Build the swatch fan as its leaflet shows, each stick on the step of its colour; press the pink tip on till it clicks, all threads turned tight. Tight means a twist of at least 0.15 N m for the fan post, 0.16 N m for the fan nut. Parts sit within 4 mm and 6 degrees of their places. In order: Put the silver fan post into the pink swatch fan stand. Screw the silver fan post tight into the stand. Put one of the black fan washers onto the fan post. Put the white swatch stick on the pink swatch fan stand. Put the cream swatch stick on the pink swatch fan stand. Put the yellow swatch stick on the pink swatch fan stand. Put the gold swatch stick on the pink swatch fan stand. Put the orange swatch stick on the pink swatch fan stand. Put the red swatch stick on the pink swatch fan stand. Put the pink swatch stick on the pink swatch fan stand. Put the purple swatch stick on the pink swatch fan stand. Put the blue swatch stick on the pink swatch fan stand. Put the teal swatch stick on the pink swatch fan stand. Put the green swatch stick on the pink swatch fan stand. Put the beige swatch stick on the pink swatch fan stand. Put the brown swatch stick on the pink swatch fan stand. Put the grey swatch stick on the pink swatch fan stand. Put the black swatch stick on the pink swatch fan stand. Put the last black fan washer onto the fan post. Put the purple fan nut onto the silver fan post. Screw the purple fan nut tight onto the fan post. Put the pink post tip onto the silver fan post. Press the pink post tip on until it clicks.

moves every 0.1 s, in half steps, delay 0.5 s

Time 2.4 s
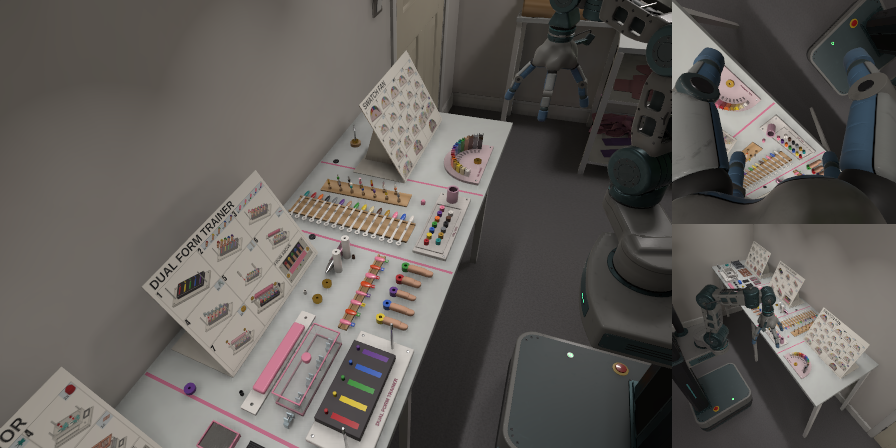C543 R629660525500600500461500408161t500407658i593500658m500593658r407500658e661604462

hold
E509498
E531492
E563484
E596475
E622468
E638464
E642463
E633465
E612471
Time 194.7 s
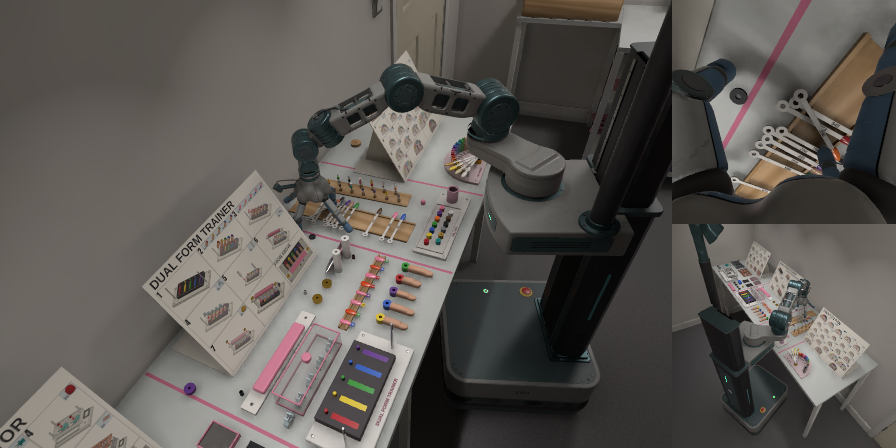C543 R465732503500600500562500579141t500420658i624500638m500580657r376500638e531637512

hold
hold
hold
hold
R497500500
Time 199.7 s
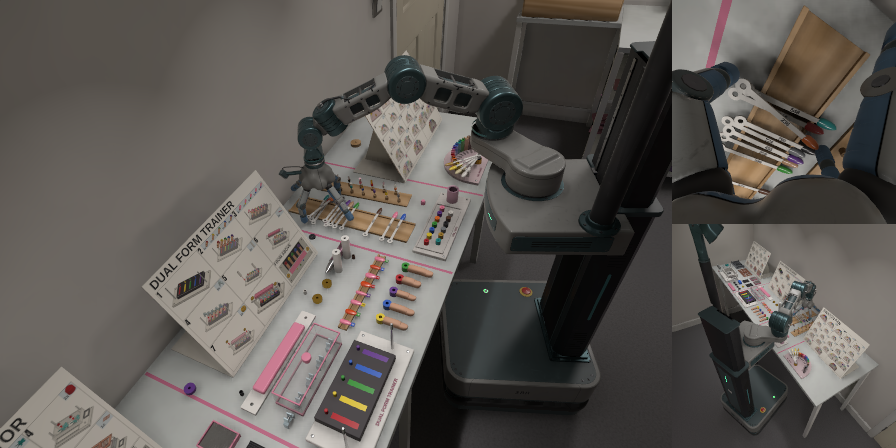C543 R469731516500600499567500574132t500424658i622500640m500575657r379500641e534635520

R501488498r501500501
R504474498502498501500
R516454499502490501500
R531438497501480498500r499500499
R554430496500466497500
R573432497500454500500
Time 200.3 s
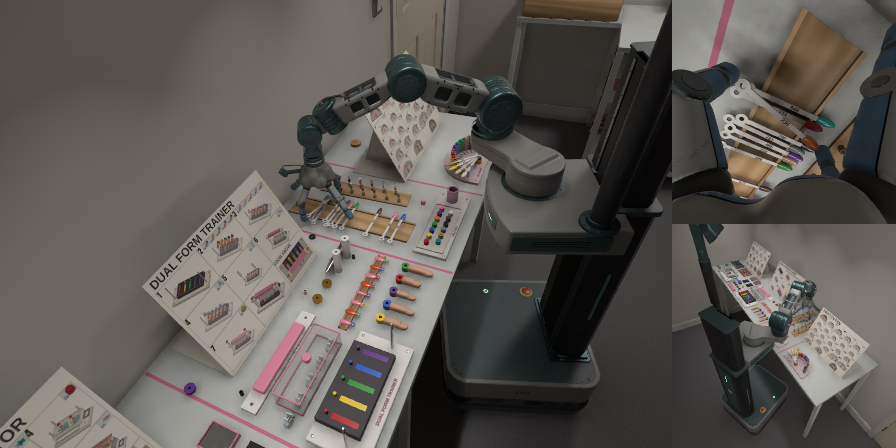C543 R469730516500600499567500574132t500424657i622500640m500575657r379500641e534635520

R591442503500446500500r501500500e587442512
R600452507500442497500r501500501e595452515
R604464512500440497500e595452515
R606472516500440497500e593452514
R608480520500440497500
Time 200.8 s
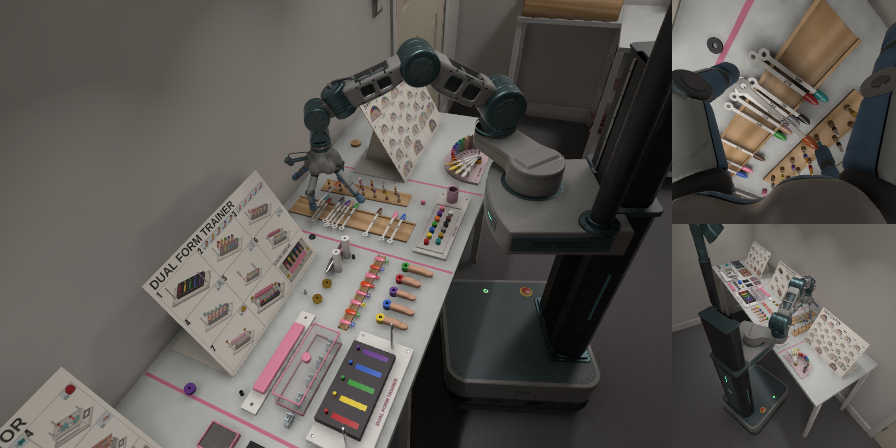C543 R477716516500600500551500586132t500424657i622500640m500575657r379500641e542625521

R609484523500440497500r499500499
R609486525500438497500
R607490529500438500500
R605494535500440500500
R606496537500440497500
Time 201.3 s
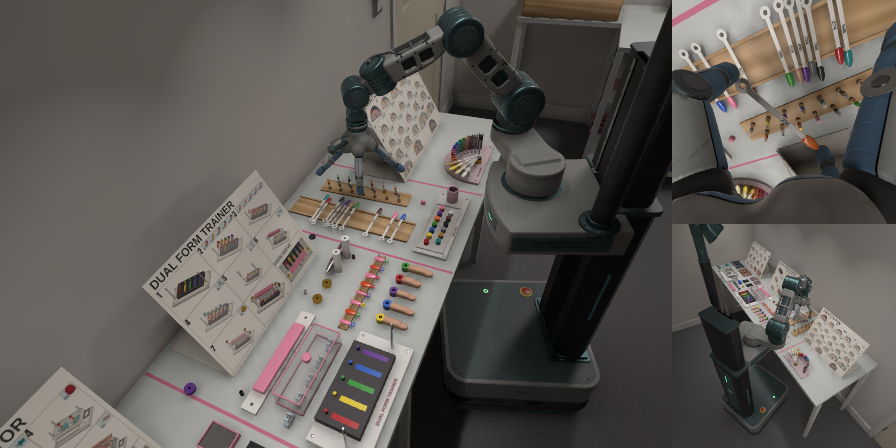C543 R504705519499600500500500600132t500424657i622500640m500575657r380500641e567611524

R604498544501440496500
R602502547501442498500
R599504550501444498500
R596504555500444497500
R594506558500444497500
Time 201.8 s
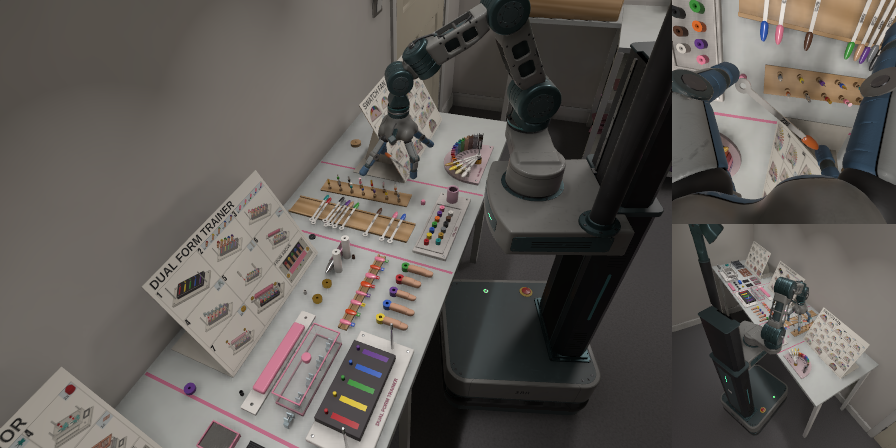C543 R535702528499600500441499581132t500424657i622500640m500575657r379500641e598599528

R591510559501446498500
R583510556501450498500
R574508554501454498500
R564508548501460498500
R555506541501466498500
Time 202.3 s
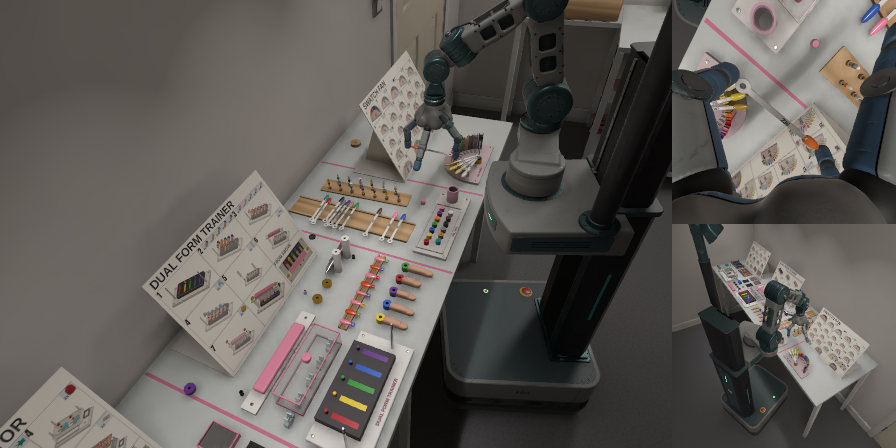C543 R559703540499600500410500544132t500424657i622500640m500575657r379500641e615596529

R543504533501474498500
R532504527501480498500
R522504518500486500500
R513502509500492500500
R507500505
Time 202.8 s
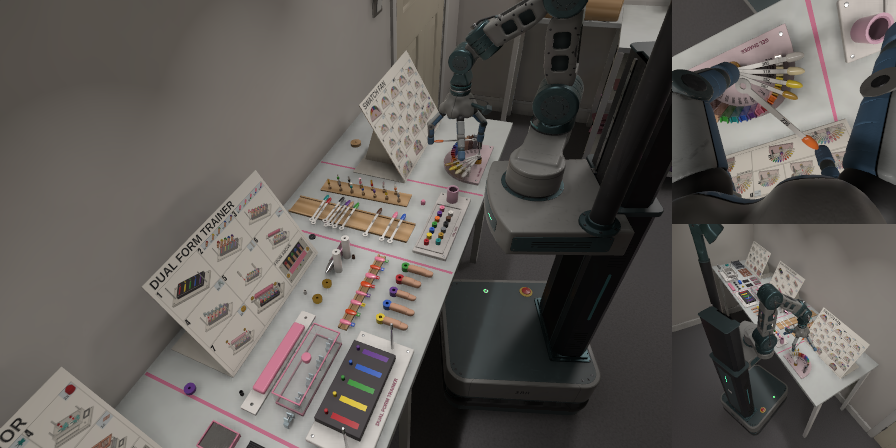C543 R581705555500600500400500499132t500424657i622500640m500575657r379500641e629595528

hold
hold
hold
R498506499501498498500
R498514499
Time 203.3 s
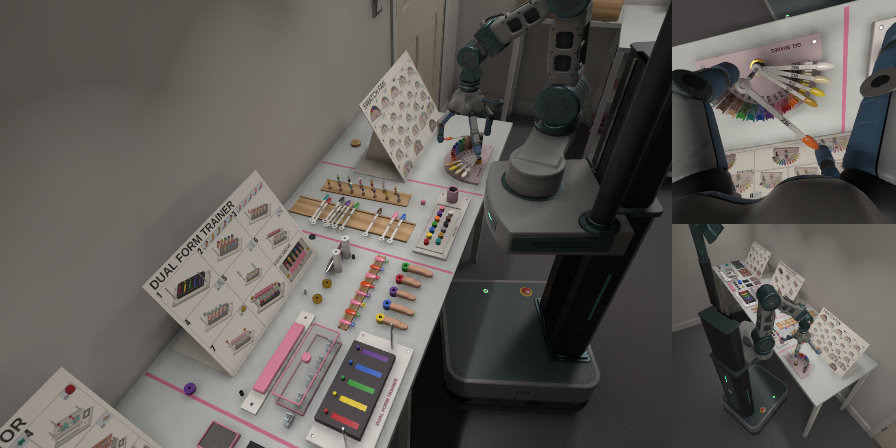C543 R586706560500600500401500488132t500424657i622500640m500575657r379500641e631595528

R498522499500496500500
R500526500
R500526500
R500522500
R500516500
R501512498
